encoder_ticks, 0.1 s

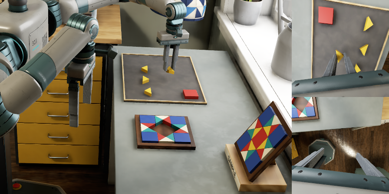R joints 108 69 -72 131 -61 111 -111, 381 -351 228, 0 0 -100, 0 -100 0, 128. L joints 99 60 -96 105 94 -90 -15, 575 379 65, 0 1 -100, -87 -49 0, 27. Torso joints 632. Camera 707 -1547 967, -10 87 -48, 98 16 8
3280,2835,1228,3543,1360,3309,784,128,3173,2727,954,3244,3122,1019,1873,27,632

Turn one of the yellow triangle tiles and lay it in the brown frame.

3278,2837,1227,3545,1358,3307,784,128,3173,2648,962,3264,3133,1027,2092,22,633
